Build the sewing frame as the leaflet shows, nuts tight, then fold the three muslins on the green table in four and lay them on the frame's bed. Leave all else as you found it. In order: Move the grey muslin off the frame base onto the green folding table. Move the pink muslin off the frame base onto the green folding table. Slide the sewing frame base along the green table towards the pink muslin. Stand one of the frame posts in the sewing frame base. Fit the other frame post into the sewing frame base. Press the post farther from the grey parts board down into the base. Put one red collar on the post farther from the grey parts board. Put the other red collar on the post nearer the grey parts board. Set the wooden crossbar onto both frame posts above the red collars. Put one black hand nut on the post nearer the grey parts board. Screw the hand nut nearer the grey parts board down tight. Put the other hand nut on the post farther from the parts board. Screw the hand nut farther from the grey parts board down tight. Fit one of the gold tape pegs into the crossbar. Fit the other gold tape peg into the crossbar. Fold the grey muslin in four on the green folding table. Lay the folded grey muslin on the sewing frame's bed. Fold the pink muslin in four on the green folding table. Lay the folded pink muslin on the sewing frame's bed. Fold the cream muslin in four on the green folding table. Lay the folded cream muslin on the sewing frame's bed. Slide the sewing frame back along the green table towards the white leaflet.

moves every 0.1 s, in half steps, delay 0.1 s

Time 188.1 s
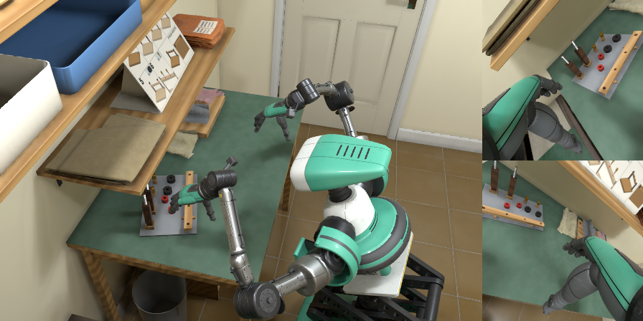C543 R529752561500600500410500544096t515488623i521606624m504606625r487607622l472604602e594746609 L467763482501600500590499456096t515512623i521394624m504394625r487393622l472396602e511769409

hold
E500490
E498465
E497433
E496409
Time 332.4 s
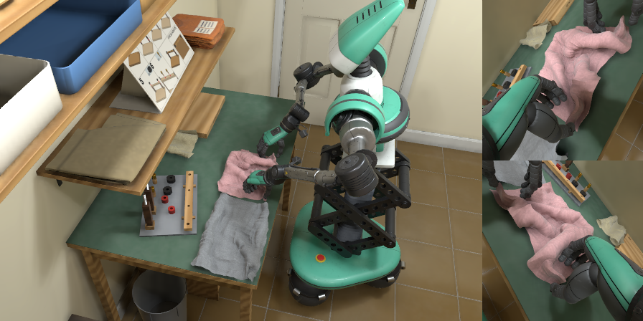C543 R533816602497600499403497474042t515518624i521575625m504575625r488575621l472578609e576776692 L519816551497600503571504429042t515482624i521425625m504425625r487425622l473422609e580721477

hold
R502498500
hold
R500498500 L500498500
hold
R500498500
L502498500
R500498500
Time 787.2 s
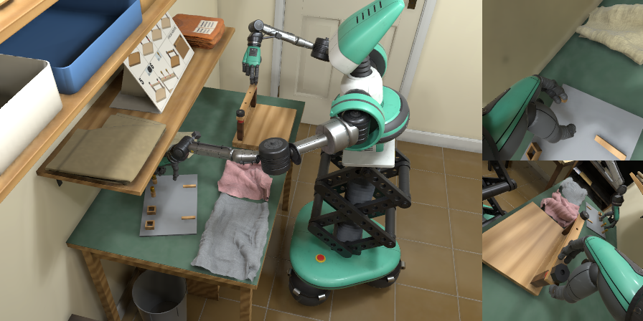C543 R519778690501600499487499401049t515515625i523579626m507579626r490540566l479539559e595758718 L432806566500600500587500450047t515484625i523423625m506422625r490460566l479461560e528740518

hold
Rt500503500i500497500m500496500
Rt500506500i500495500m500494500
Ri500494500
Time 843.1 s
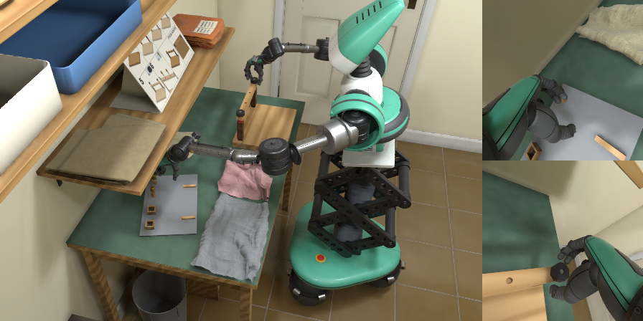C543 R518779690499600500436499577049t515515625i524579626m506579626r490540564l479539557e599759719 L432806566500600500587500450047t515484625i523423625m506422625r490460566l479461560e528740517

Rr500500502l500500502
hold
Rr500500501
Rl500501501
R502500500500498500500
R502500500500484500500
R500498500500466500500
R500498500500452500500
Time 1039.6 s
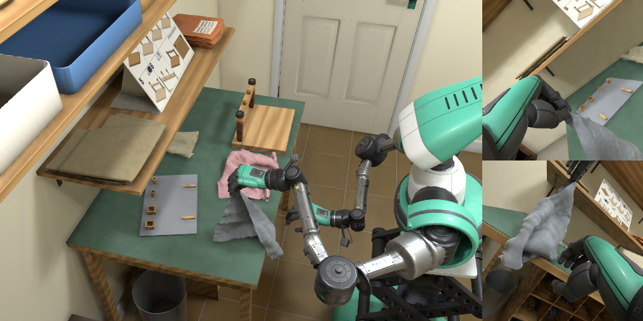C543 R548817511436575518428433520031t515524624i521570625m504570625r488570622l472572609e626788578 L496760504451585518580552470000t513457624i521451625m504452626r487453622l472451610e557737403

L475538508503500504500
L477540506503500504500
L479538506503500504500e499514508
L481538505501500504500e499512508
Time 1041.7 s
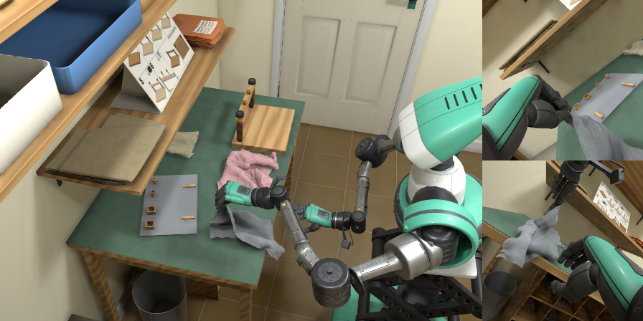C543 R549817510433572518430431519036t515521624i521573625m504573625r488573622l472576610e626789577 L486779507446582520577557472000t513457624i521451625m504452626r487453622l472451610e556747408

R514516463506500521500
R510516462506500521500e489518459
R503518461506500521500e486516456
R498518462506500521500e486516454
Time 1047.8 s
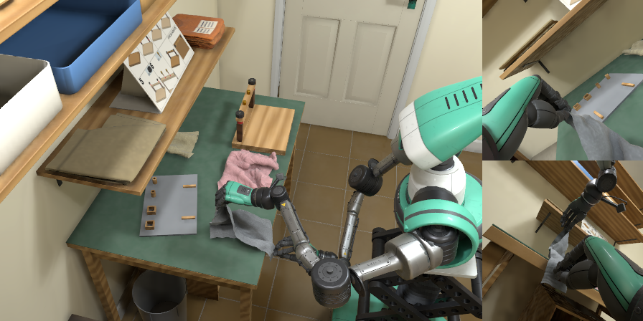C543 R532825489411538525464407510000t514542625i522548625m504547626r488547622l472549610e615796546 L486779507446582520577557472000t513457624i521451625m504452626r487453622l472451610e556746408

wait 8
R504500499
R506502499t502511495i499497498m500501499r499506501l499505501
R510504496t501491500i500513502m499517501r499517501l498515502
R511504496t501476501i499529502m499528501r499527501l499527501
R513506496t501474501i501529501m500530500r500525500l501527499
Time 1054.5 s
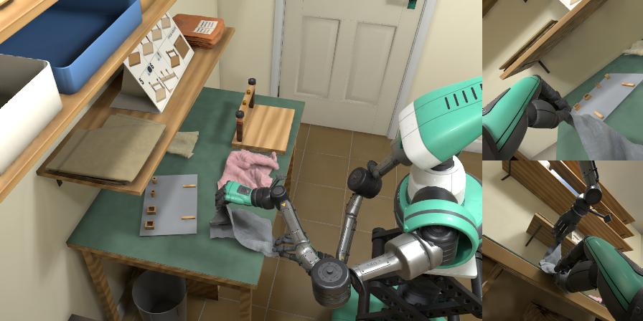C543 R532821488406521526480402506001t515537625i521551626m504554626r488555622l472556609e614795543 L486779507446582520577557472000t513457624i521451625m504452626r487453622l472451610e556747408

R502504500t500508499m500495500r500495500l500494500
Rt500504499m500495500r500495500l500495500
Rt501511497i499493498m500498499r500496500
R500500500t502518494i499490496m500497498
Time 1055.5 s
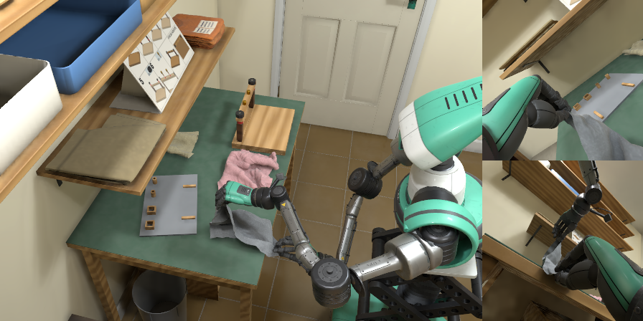C543 R532822488406521526480402506000t514539625i520551626m504548625r487547622l472549610e614796542 L486779507446582520577557472000t513457624i521451625m504452626r487453622l472451610e556747408

R502494500500498500500 L502494498
R505486503500496498500 L503488491500502500500
R509474507499494496500 L503480483500504500500
R514464512499490494500 L506472477500506498500
R516452513499488492500 L509466470500506498500
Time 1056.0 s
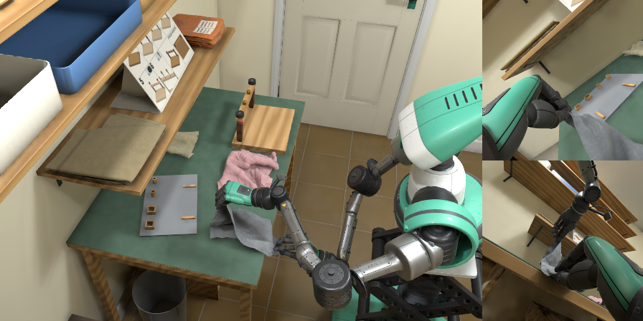C543 R533819489405522523478403505000t514539625i520551626m504548625r487547622l472549610e614795546 L486777505447582520577557471000t513457624i521451625m504452626r487453622l472451610e557746405

R517444517499486492500 L512462465500508498500
R517440519499484492500e498472573 L514464461500508498500
R516440522498484490500e498466573 L513466459500508498500
R514442524498484490500e502464571 L515472459500508498500
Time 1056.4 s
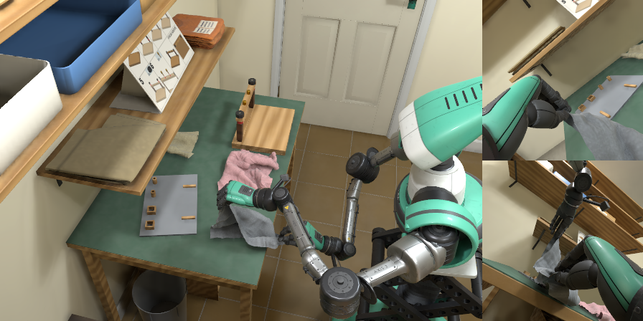C543 R537809492405529514472404504000t514539625i520551626m504548625r487547622l472549610e614791561 L489770498449583523576556467000t512457624i521451625m504452626r487453622l472451610e560742397

R513442526498484490500 L519472458498508498500
R511442529500484490500 L523474458498508498500
R507442529502484489500 L525474455500508498500
R506442534502482489500 L526476453500508498500
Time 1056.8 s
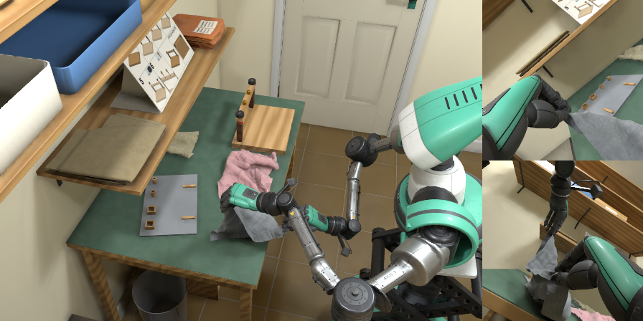C543 R539797497407536503464407501000t514539625i520551626m504548625r487547622l472549610e615784575 L492764490451583525574555462000t512457624i521451625m504451626r487453622l472451610e565738387

R506444535500482490500e518444568 L529478455500508498500
R508444537500482490500e521440565 L531482454500508498500
R508444537502484489500e528438560 L531484454500508498500
R506444537502484487500e536436559 L531486456498508498500
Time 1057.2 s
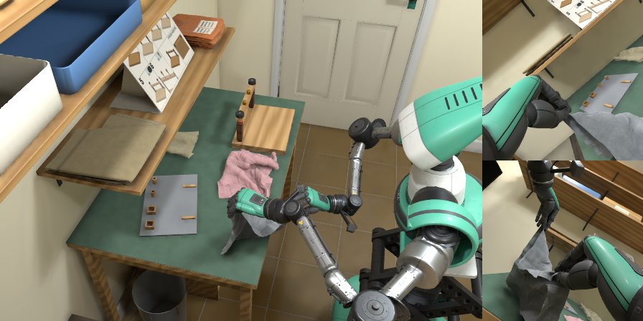C543 R541786503410544492457410495000t514539625i520551626m504548625r487547622l472549610e619772589 L498760480453584528572554458000t512457624i521451625m504451626r487453622l472451610e574736378

R506446537502482487500e540434554 L531488458497508496500
R507450539500482488500e545436551 L533494458499508496500
R505450540500482490500e550436544 L533494458500508498500
R502452538502482489500 L536494459500508498500
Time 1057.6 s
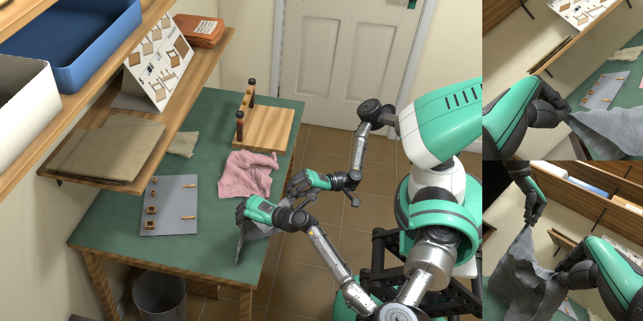C543 R542775511416552482450414488000t513539625i520551626m504548625r487547622l472549610e628759601 L505758471456585529571553453000t512457624i521451625m504451626r487453622l472451610e583734369

R502452536504480487500 L538494459498508498500
R498456537506480487500 L538496461498508498500
R495458539506478487500 L538496461498508498500
R490462538504480489500 L536498463499508496500
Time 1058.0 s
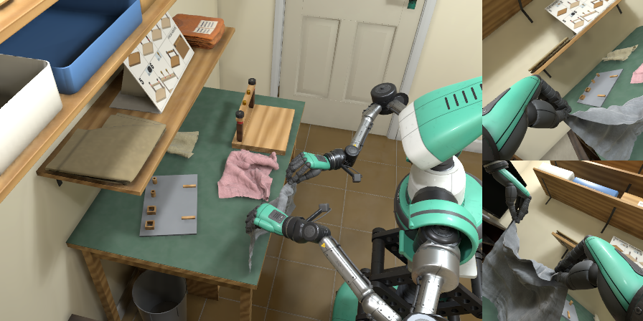C543 R543766518424559472445419479000t513539625i520551626m504549625r487547622l472549610e639747607 L512757463458585531568552449000t512457624i521451625m504451626r487453622l472451610e595734363

R490466534504480489500 L533498468499506496500
R491474528505484491500 L528500475500504498500
R493480521503488493500 L521500482498504498500
R496488511 L512500490
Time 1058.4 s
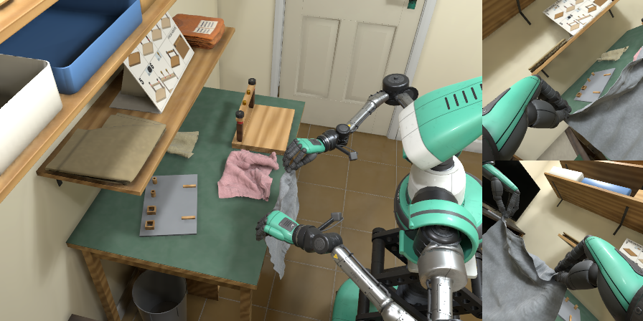C543 R541759525433566465442425469000t513539625i520551626m504549625r487547622l472549610e646739610 L519756456461586532567551445000t512457624i521452625m504451627r487453622l472451610e606734359

L506500497500502500500
L500500500
hold
hold
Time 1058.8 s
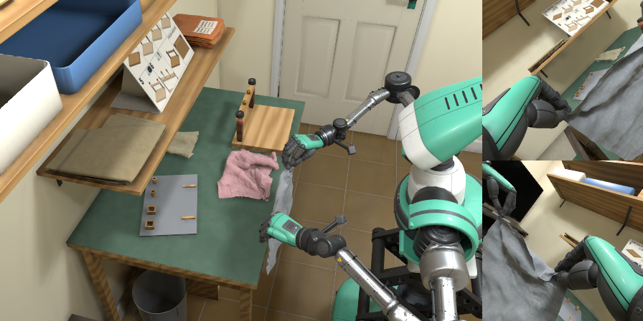C543 R540758526435567463442426467000t513539625i520551626m504549625r487547622l472549610e647737610 L521757455462586532566550444000t512457624i521452625m504451627r487453622l472451610e608734359

hold
hold
hold
hold
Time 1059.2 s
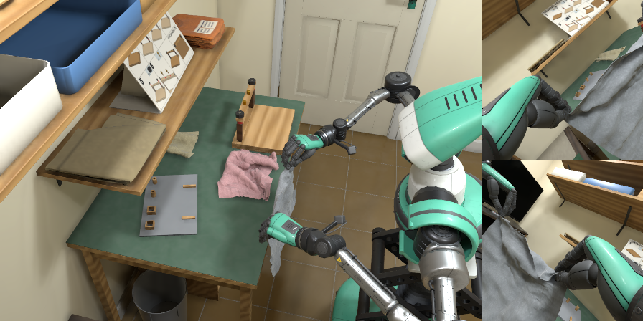C543 R540758526435567463442426467000t513539625i520551626m504549625r487547622l472549610e647737610 L521756455462586532566550444000t512457624i521452625m504451627r487453622l472451610e608734359

hold
hold
hold
hold
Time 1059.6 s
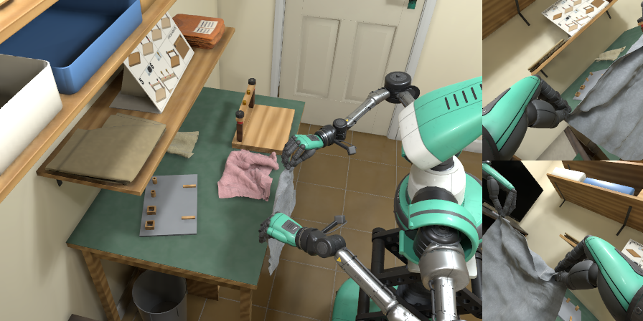C543 R540758526435567463442426467000t513539625i520551626m504549625r487547622l472549610e647737610 L521756455462586532566550444000t512457624i521452625m504451627r487453622l472451610e608734359

hold
hold
hold
hold
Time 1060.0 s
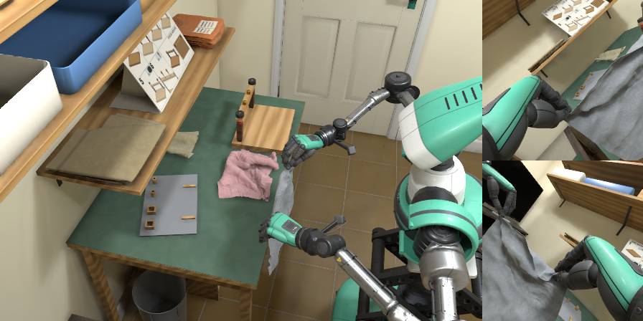C543 R540758526435567463442426467000t513539625i520551626m504549625r487547622l472549610e647737610 L521756455462586532566550444000t512457624i521452625m504451627r487453622l472451610e608734359

hold
hold
hold
hold
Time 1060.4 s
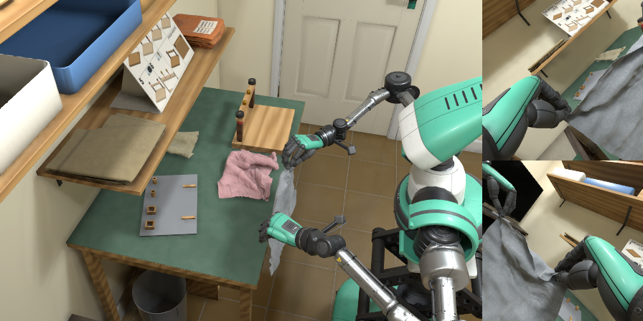C543 R540758526435567463442426467000t513539625i520551626m504549625r487547622l472549610e647737610 L521756455462586532566550444000t512457624i521452625m504451627r487453622l472451610e608734359

hold
hold
hold
R502504502 L501504496
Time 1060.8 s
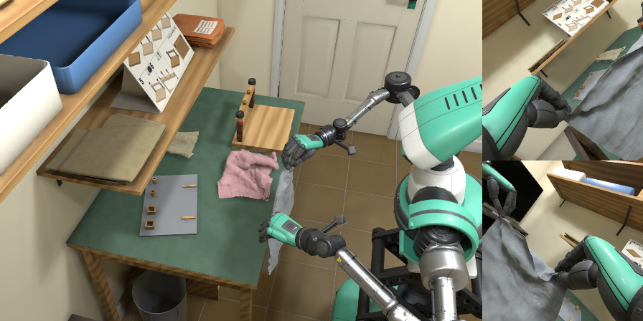C543 R540758526435567463442426467000t513539625i520551626m504549625r487547622l472549610e647737610 L521756455462586532566550444000t512457624i521452625m504451627r487453622l472451610e608734359

R503510504500498498500 L503512493
R505516503502496498500 L503518491
R505520503 L502520489500500502500
R507522503502498498500 L502522487502500502500
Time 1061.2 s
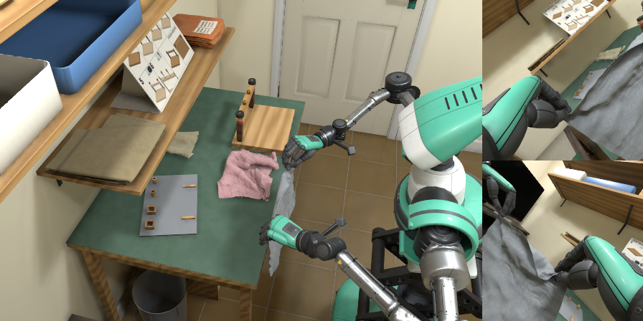C543 R541760527436568463442426466000t513539625i520551626m504549625r487547622l472549610e648738610 L521759454462586532566550444000t512457624i521451625m504451627r487453622l472451610e610734358

R507522505502498498500 L502522487
R507522505502496498500 L502520487
R505522503502496498500 L502522489500500502500
R505522503501498496500 L502522489
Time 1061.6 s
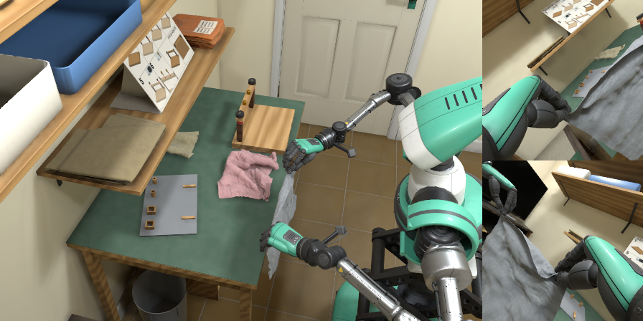C543 R542765527438569462441427464000t513539625i520551626m504549625r487547622l472549610e649739610 L522763451461586533566551445000t512456624i521451625m504450627r487453622l472451610e613734358

R505520505502498498500 L502520487502500502500e515508495
R505518505502498498500 L502518489
R505514503 L501514492
R503508504
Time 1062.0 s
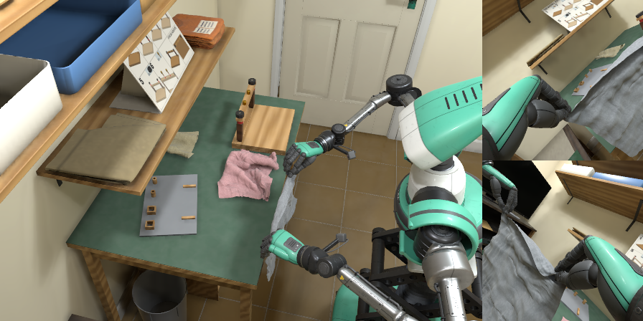C543 R543769528440570462441429462000t513539625i520551626m504549625r487547622l472549610e650740610 L522767449460585534565553445000t513455624i521451625m504450627r487453622l472451610e615735357

L499502496
hold
hold
hold
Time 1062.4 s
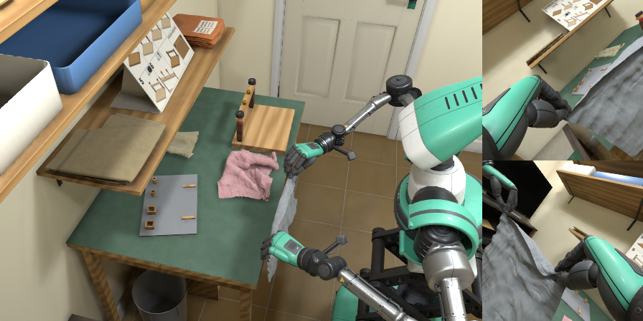C543 R544770528440571462441429462000t513539625i520551626m504549625r487547622l472549610e650741610 L522769449460585535565553445000t513455624i521450625m504450627r487453622l472451610e616735357

hold
hold
hold
hold
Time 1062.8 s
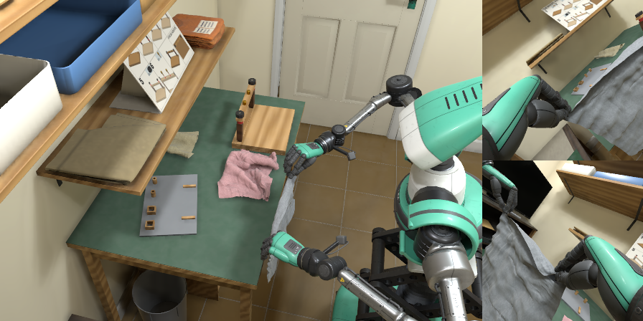C543 R544770528441571462441429462000t513539625i520551626m504549625r487547622l472549610e650741610 L522769449460585535565553445000t513455624i521450625m504450627r487453622l472451610e616735357

hold
hold
hold
hold
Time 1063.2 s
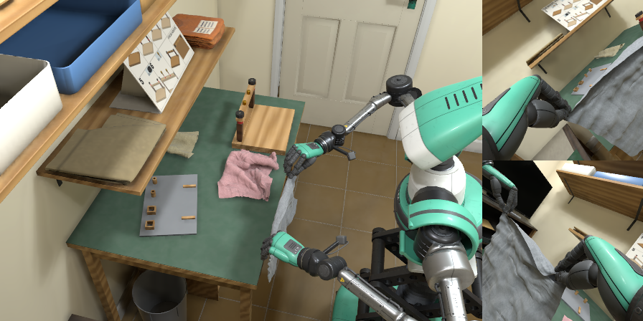C543 R544770528440571462441429462000t513539625i520551626m504549625r487547622l472549610e650741610 L522769449460585535565553445000t513455624i521450625m504450627r487453622l472451610e616735357

hold
hold
R497500496 L497498492
R496502490 L496498489498498500500
R495504485 L495500483498496500500
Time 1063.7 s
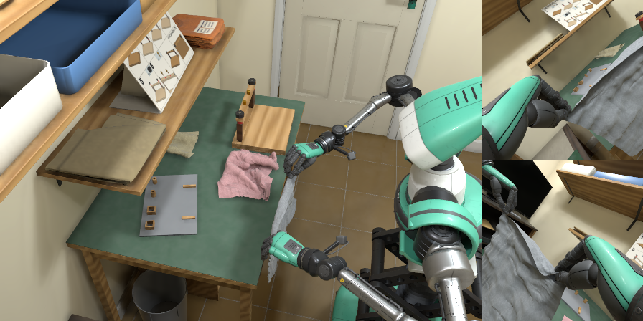C543 R543770528440571461441429462000t513539625i520551626m504549625r487547622l472549610e649741610 L522769449460585535565553445000t513455624i521450625m504450627r487453622l472451610e616735357

R494504479 L495500483500494500500
R494504477 L495498481500494500500
R494504477 L495498481500494500500
R494504477 L495498481
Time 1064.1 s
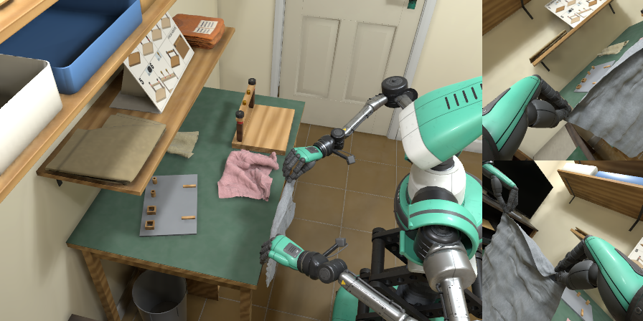C543 R542771523440571462441429462000t513539625i520551626m504549625r487547622l472549610e645742609 L521769445459585533567553447000t512455624i521451625m504450627r487453622l472451610e617734357

R494504475e471498495 L497500482500496500500
R494502475 L497500484500496500500
R494502475 L495498485500494502500
R496504478 L496498487
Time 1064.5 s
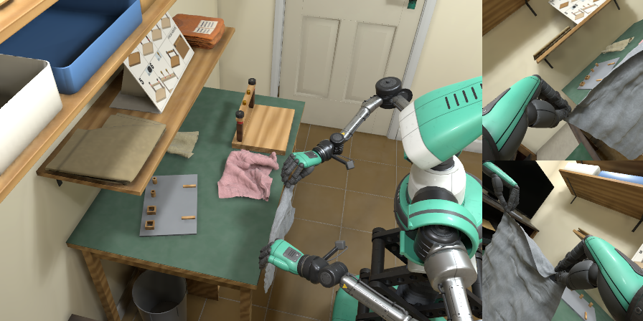C543 R541772518440571462441429462000t513539625i520551626m504549625r487547622l472549610e640742608 L520769442458585532568553449000t512455624i521451625m504450627r487453622l472451610e620734357

R497502484 L498500488500496500500
R498500490
hold
L500498500
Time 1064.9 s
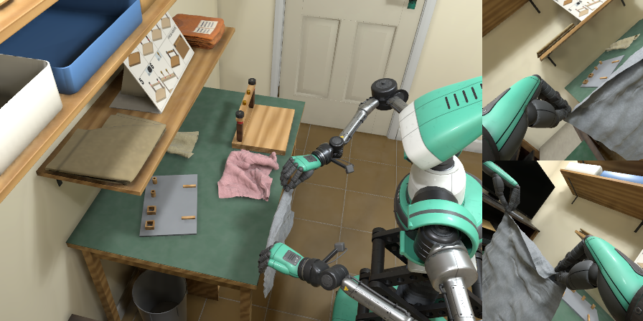C543 R540773515440571462440429462000t513539625i520551626m504549625r487547622l472549610e636743607 L519769439457585531570553452000t512455624i521451625m504450627r487453622l472451610e621734357

hold
hold
hold
hold
R496500501 L496500503
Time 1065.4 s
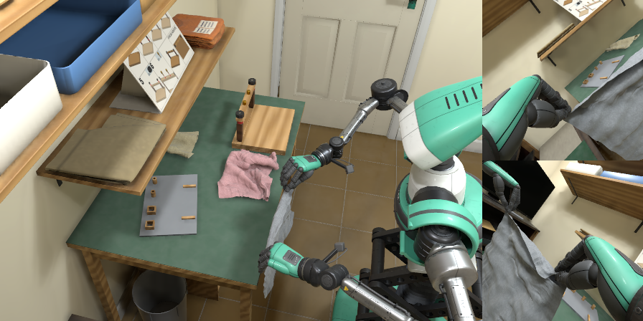C543 R540773515440571462441429462000t513539625i520551626m504549625r487547622l472549610e636743607 L519769439457585531570553452000t512455624i521451625m504450627r487453622l472451610e621734357

R492500503 L492500503
R487500504 L487500504
R481500505 L480500503
R475500506 L477502506
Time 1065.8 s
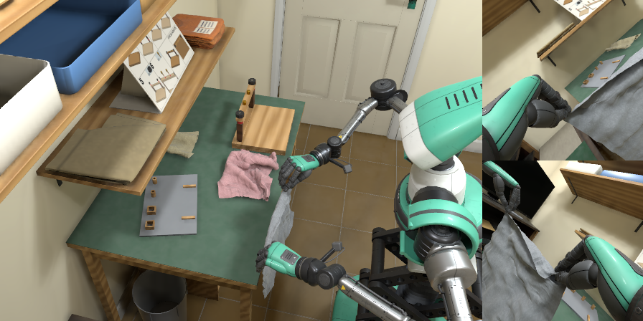C543 R538773515440571462440429462000t513539625i520551626m504549625r487547622l472549610e635743607 L517769440457585531570553452000t512455624i521451625m504450627r487453622l472451610e619734357

R471500507 L473502507
R469502509 L471504507
R469502509 L469504507
R469502509 L469504509
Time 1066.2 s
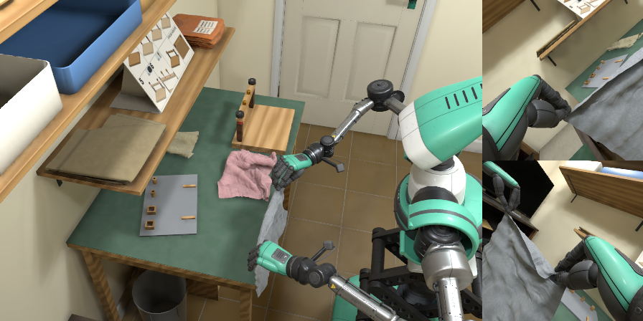C543 R532773517440571462441429462000t513539625i520551626m504549625r487547622l472549610e632744606 L512769441457585531570553451000t512455624i521451625m504450627r487453622l472451610e613734358

R471502507 L469504507
R469504507 L469504507
R469506509 L469506507
R469508509 L469508507
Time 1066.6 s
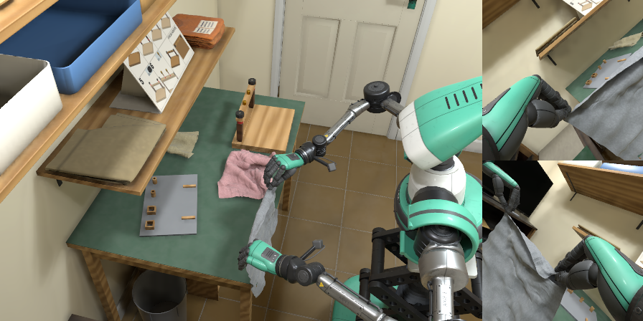C543 R525774519440571462441429462000t513539625i520551626m504549625r487547622l472549610e629745605 L505771443457585531570553452000t512455624i521451625m504450627r487453622l472451610e606735359

R469510509 L469508507
R471510507 L471510507
R473510507 L471510507
R473512507 L473512507
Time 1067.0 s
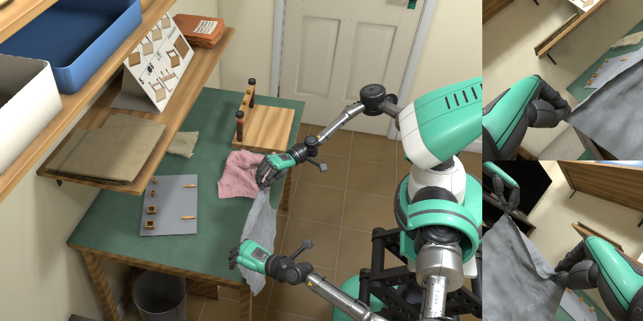C543 R519776520441571462440429462000t513539625i520551626m504549625r487547622l472549610e625746603 L499773445457585531570553451000t512455624i521451625m504450627r487453622l472451610e600735361

R473514509 L475512508
R475516508 L475516506
R477518508 L475518508
R477522508 L477520508
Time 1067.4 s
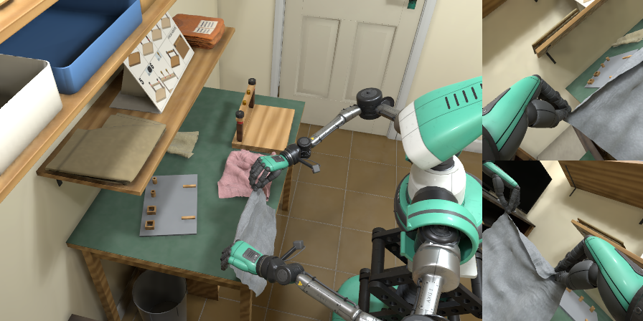C543 R514780522441571462440429462000t513539625i520551626m504549625r487547622l472549610e622749601 L493776446457585531570553452000t512455624i521451625m504450627r487453622l472451610e594736363

R477522508 L477522506
R477522510 L477522508
R479522508 L479522508
R479522508 L479522508500500502500
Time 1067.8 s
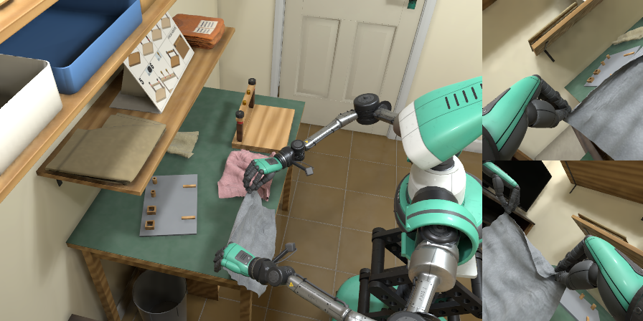C543 R509784524441571462440429462000t513539625i520551626m504549625r487547622l472549610e620754599 L488781448457585531570553452000t512455624i521451625m504450627r487453622l472451610e589737366

R479524508502500498500 L481522507
R479522508503500495500 L481524507501500504500
R479522508503500495500 L481524507503500506500
R481524507503500495500 L481524505503500506500
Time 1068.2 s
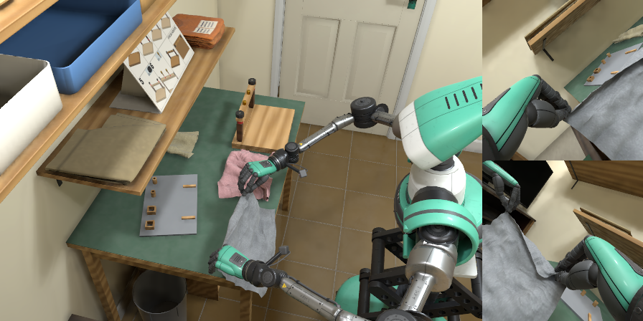C543 R504789525442572463439431461000t513539625i520551626m504549625r487547622l472549610e617756596 L484786450455584531569555452000t512455624i521451625m504450627r487453622l472451610e585739368

R483522507505500493500 L483522507503500504500
R485518507 L485518505503500504500
R487516506503500495500 L489516506503500504500
R491514506 L492514503501500504500
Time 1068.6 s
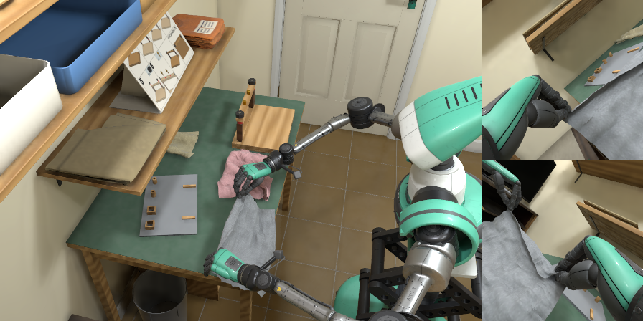C543 R501794527445575464437434459000t513539625i520551626m504549625r487547622l472549610e614755594 L480790451453582533567558453000t512455624i521451625m504450627r487453622l472451610e583744371

R494506503502500498500 L494508503
L496504501
R500500500
hold
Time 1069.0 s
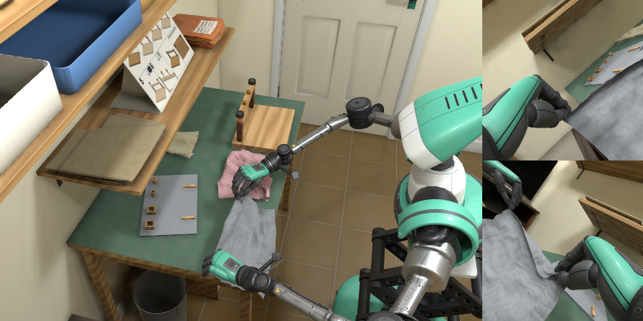C543 R500796527446577465436436458000t513539625i520551626m504549625r487547622l472549610e612755594 L479792452452581533566559453000t512455624i521451625m504450627r487453622l472451610e582747372

hold
hold
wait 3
R498500502 L496500501
R496500503 L490500504
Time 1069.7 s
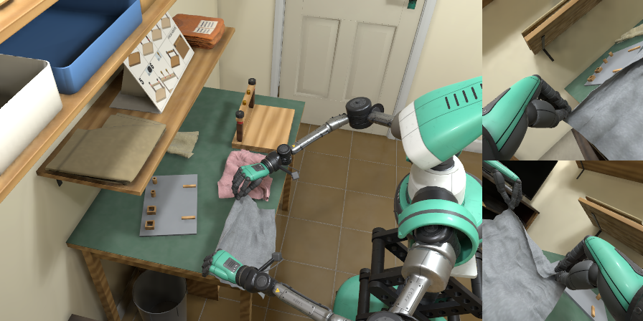C543 R500796527446577465436436458000t513539625i520551626m504549625r487547622l472549610e612755593 L479792452452581533566559453000t512455624i521451625m504450627r487453622l472451610e582747372

R494500501 L485500505502500502500
R494500501 L483498507
R494502501 L483500505
R494502501 L481498505500500502500
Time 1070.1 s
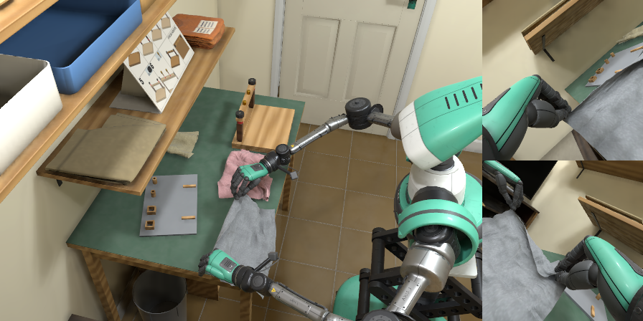C543 R499796528446577465436436458000t513539625i520551626m504549625r487547622l472549610e612755593 L476792453451580534566559454000t512455624i521451625m504450627r487453622l472451610e580748373

R494502501 L481500505
R494500501 L481500505500500502500
R494500501 L481500507502500502500
R494500501 L481500507502500502500
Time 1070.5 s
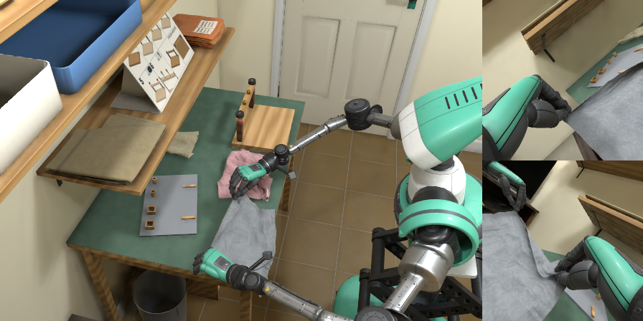C543 R497796528446577465436436458000t513539625i520551626m504549625r487547622l472549610e611755592 L472792454451580535565560454000t512455624i521451625m504450627r487453622l472451610e577748376

R494500503 L483500505
R496500503 L486500502500500502500
L494500501
hold
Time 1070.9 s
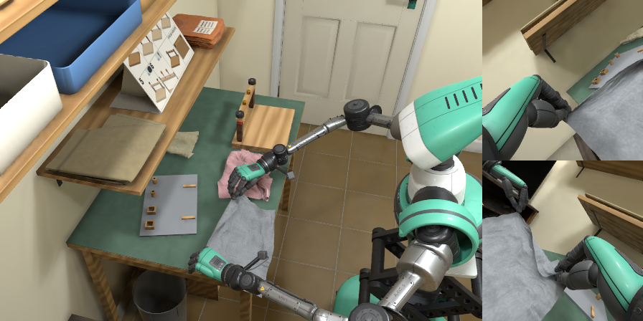C543 R496797529446577465436436458000t513539625i520551626m504549625r487547622l472549610e610755591 L469793455450579535565561455000t512455624i521451625m504450627r487453622l472451610e575749378

hold
R500500500
R500500500
hold
hold
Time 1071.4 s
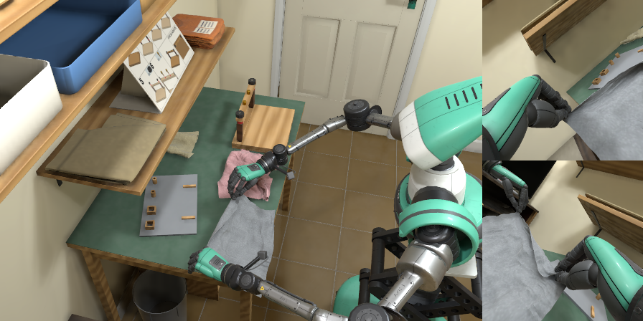C543 R496797529446577465436436458000t513539625i520551626m504549625r487547622l472549610e610756591 L469793455450579535565561455000t512455624i521451625m504450627r487453622l472451610e575750379

hold
R502500500 L504500499
R506502499 L508500499
R510506500 L514502498
R512506500 L520502497
R514508500 L526504496
